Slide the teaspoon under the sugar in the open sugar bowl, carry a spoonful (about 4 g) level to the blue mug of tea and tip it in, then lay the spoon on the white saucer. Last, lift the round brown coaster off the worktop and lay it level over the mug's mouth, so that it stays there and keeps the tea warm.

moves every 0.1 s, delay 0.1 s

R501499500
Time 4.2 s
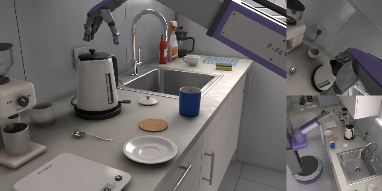C519 R464527469500600500413500548093t515490622i521603619m504605623r487605619l472601598e510487447

Rm500499500
Ri498500500m500485501r500493502l500498501
Ri496500500m500461494r500464501l501481507
Ri495500500m501443477r501442485l504457503
Rm502450466r503441464l509441481
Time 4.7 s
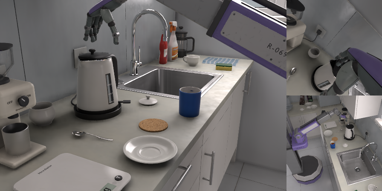C519 R464527469500600500413500548079t515490622i517603619m504565617r487568620l473580605e510487447

Rm502472471r504464462l509453467
Rm501490485r503485473
Rm501497494l503494489
Rm500499498r500499494l502498494
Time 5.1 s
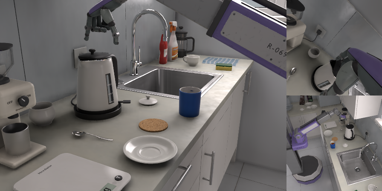C519 R464527469500600500413500548065t515490622i516603619m506537588r491532581l481533574e510487447

R503506497500497500500t500504500i500497501
R506516493500493499500t500508500i499494502
R510529488499489497500t500510500i499491503
R512539484499485496500t500510499i499490502
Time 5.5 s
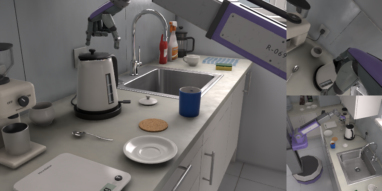C519 R465532467501600500409501542057t515496622i515599620m506536587r491532578l482532571e511490447

R511546482499482496500t500509496i500490497
R508547482500482496500t500504499i500497501
R506548483500482496500t500503497i500497496
R504547483499482495500t500504500i500497500m500500499
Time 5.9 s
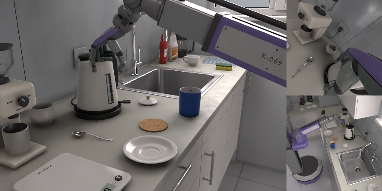C519 R469554458508600501401508515042t515506620i515589621m506536587r491532578l482532570e514509445

R503543484499482494500t500514501i501485499m500499497r500499497l501500498
R504539484499482494500t500500498i500500497m500501500r500499500l501501500
R506537485500482495500t500504501i500496499m500500499r500499499l501500500
R506536486500483495500t501513499i501487498m500499496r500499496l501500498
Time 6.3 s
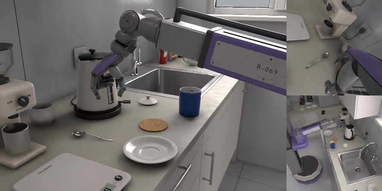C519 R471572451516599504402516488033t515511619i515583618m506536586r491531578l482532570e511522444

R506535488499486496500t500497499i500504500m500500501r500501500l500500501
R504533492499490497500t500501500i500499499m500499500r500500499l501500500
R503528496t500508499i501492498m500499497r500499496l501500498
R502520498500498500500t501517498i502482496r500499496l502500496
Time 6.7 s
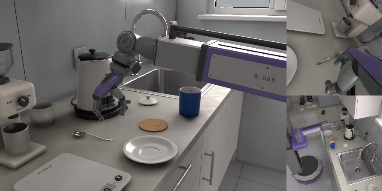C519 R473586448520598506406521474022t515518620i516576618m506535584r491531576l482532568e510533443

R502511499500499500500i502488498m500498496r500499496l502500496
Rt501505499i501496499m501499496r500499496l502500496
Rt500500501i500501501m501499496r500499496l501500496
Rt501490493i499507491m500503507r500501504l500501504
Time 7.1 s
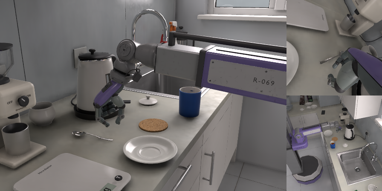C519 R473589448520598506406521473004t516530618i517565616m507533578r492529571l483531562e510536443

Rt500491487i499512491r500502507
Rt498491490i499512491
Rt498490496i499510499l500500502
R501498501t498489505i499509506l499500504
